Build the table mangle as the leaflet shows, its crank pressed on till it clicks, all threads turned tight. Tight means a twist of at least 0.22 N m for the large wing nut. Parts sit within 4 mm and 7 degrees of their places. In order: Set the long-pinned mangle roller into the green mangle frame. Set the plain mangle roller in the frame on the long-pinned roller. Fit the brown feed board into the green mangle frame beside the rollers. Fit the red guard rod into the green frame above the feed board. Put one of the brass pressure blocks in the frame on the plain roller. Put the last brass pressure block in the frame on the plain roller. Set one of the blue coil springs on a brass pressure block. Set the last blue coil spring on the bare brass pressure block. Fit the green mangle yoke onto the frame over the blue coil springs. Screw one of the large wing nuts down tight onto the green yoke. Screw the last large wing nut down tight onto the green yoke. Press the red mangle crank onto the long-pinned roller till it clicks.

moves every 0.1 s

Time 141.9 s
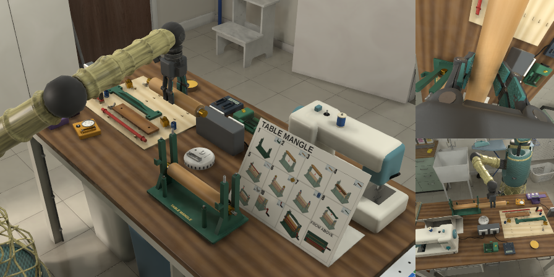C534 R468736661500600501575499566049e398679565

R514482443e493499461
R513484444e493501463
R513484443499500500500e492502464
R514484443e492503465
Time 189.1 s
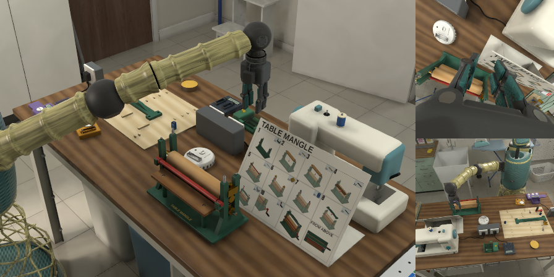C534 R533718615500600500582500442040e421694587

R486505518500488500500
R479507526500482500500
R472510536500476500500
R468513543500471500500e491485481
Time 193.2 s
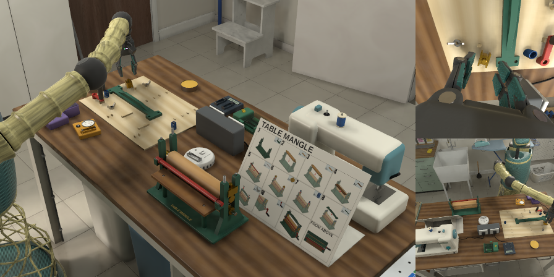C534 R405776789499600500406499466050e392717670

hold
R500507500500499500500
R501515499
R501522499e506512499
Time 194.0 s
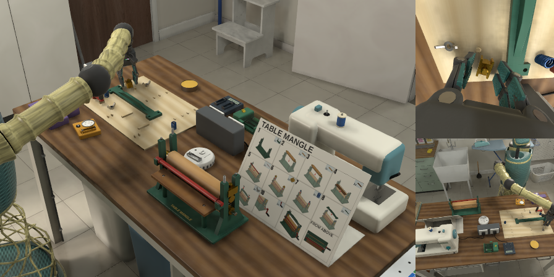C534 R405789789499600500406499465050e395724670

hold
R500499500
R499499500500500500460
R500499500500500500460
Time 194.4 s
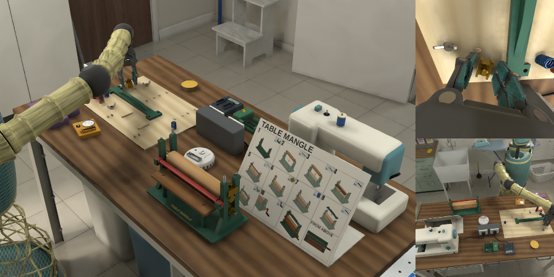C534 R405789789499600500406499465036e395724670

R500500500500500500460
R500500500500500500474
hold
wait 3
R500493500
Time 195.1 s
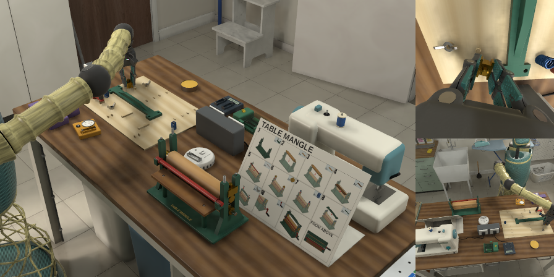C534 R406789789499600500406499465027e395724670

R500485500
R499475499
R500467497
R504458490500502499500e502479490
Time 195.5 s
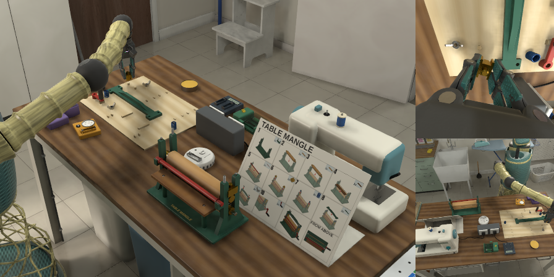C534 R406779788499600500406499465027e393718669

R507455478500504500500e511476478
R512462463500507500500e522474462
R516472451500510501500
R518479445500511501500
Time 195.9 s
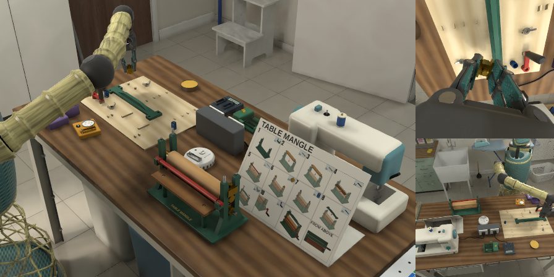C534 R410763774500600501403500475027e402707653

R518483442499511501500e527480444
R518485442499511501500e524484444
R519485443499511501500e520484444
R518484442499511501500e517485444
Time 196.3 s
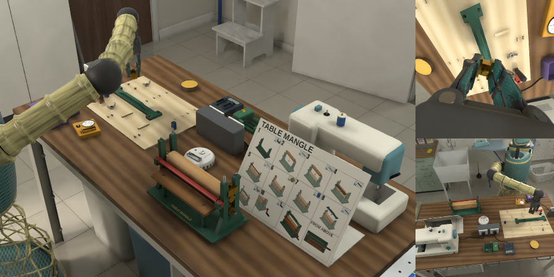C534 R419755745500600501400500494027e413698628

R518484442499511500500e514486444
R519485443499512500500e511488445
R519485443499512501500e508489445
R519485443499511501500e505490445
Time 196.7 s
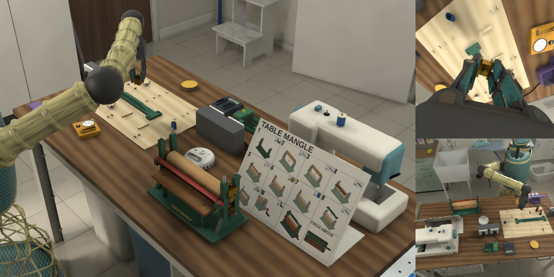C534 R428748720500600501401500512027e418692603

R518485442499511501500e503491445
R518484442500512500500e500491445
R519484443500511500500e498494446
R519485443499511500500e496496448
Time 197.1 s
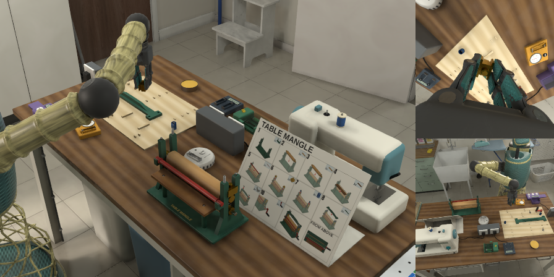C534 R436741695500600501404500528027e418689578

R519485443499511501500e495497449
R518485443499511501500e493497450
R518484442499512500500e491498451
R519485443499512500500e489500452
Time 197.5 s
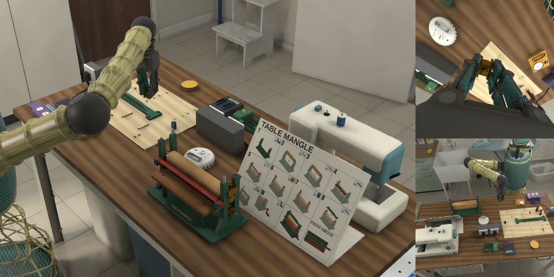C534 R444734669500600501410499544027e415688556

R519485443499511500500e488501454
R519485443499511500500e487503456
R519484443500511500500e486503458
R518484443500511501500e485504460
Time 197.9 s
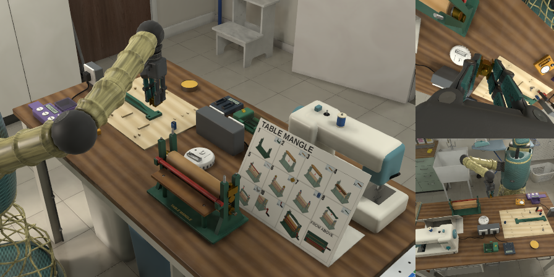C534 R451728647500600501418499557027e409689536

R518485443499512501500e485505462
R519487444499512500500e485506465
R518490446499511500500e485507467
R514503456499508500500e489511472
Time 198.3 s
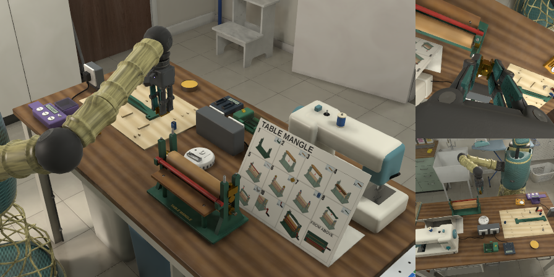C534 R459723622499600501429499570027e403692519

R510515468499506500500e494513478
R506519483499504500500
R502516494
R500509500
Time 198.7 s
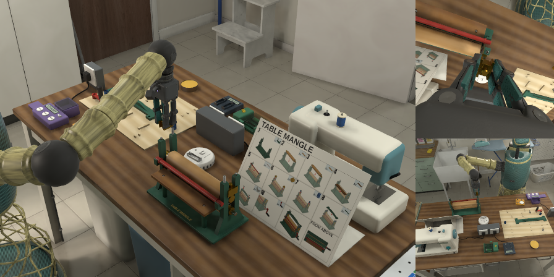C534 R462731613499600500433499574027e401696513

hold
hold
hold
R500503500
R500509500
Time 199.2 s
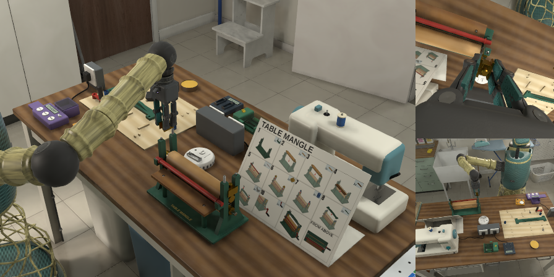C534 R462732613499600500433499575027e401697512

R500515501
R500518501
R499517500e502510496
R499517500
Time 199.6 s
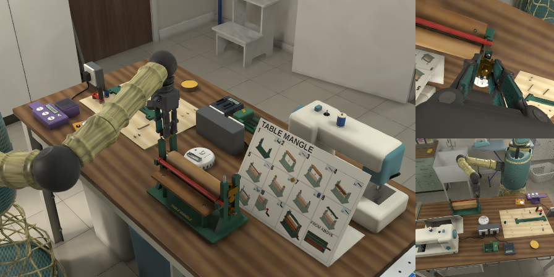C534 R462740613499600500433499575027e402700511

R499521501
R499524501500500500500
R500523500
R500519500
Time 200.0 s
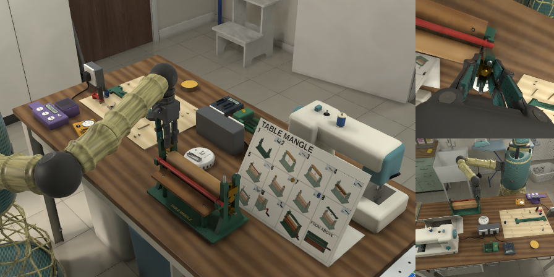C534 R462750613499600500433499575027e402703510

R499514500e502509497
R499510501
R500505500
hold
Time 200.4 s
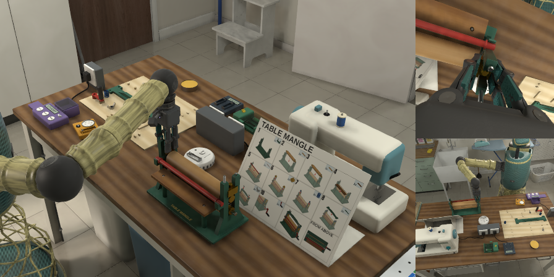C534 R462754613499600501433499575027e403706509

hold
R499500501500500500510
R499500501500500500508
hold
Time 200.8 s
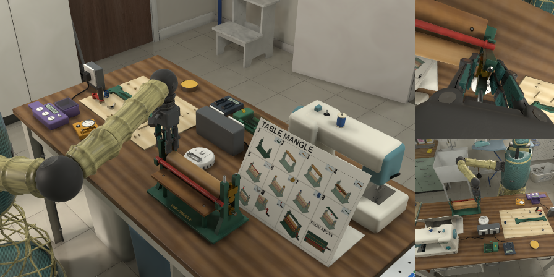C534 R462754613499600501433499575035e403706509

hold
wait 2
R500493500
R500484500
R499473501
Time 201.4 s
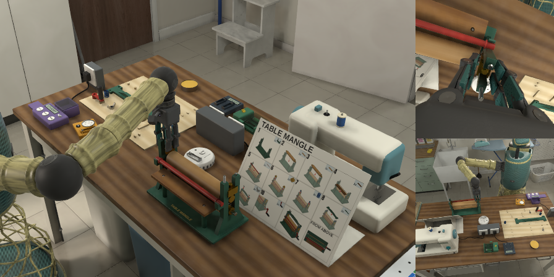C534 R462752613499600501433499575035e402704509

R499463502e498487506
R498454504e498484509
R495452510500500500505e498480513
R488462523e502479519
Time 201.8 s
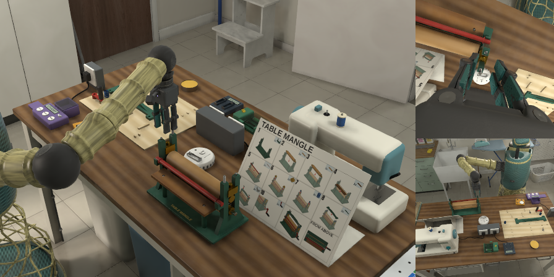C534 R461735614499600501434499575036e401697513

R483477535e505481524
R478495546499501500500e508485528
R475506552e510487531
R473510554e511488533
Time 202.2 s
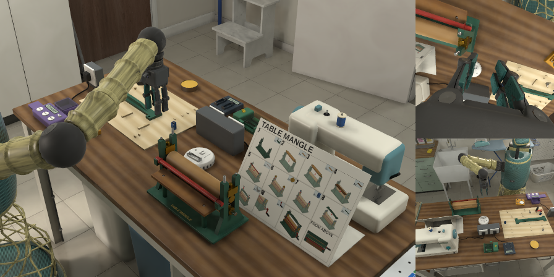C534 R452728634499600500434500575040e405690525

R473510554e511489535
R474511554e510490537
R474511554501501500500e510490540
R473511554e509491541
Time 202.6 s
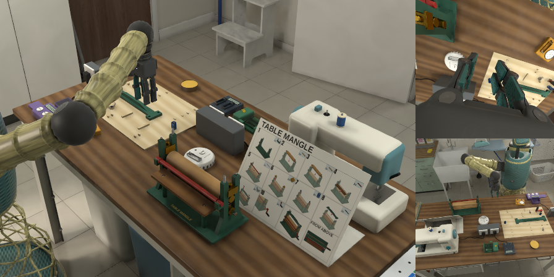C534 R442732655499600500434500575040e409684542

R473510554e508491544
R474511554e506492546
R474511554501501500500e505493547
R474510554e504494549
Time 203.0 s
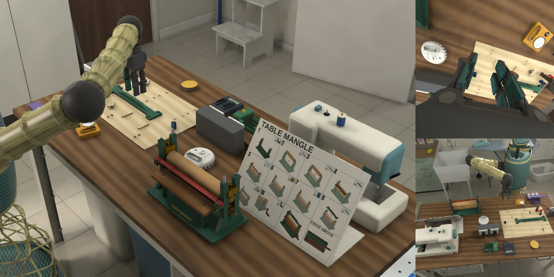C534 R430737679500600500435500576040e412681563

R474510554e502495550
R474511554e500497551
R474511554500501500500e498498552
R474510554e496499553
